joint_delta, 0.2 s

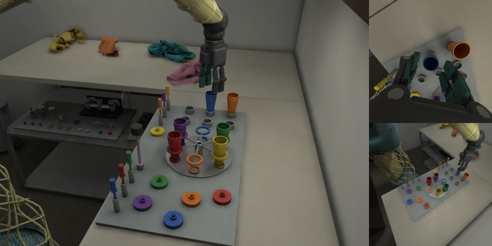R joints 117 8 27 69 -33 -56 14, 925 -111 133, -1 0 -100, 21 -98 0, 57. Torso joints 655. Camera 392 -1030 627, 36 77 -53, 91 -42 0

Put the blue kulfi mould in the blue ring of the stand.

R494500498499499506499500
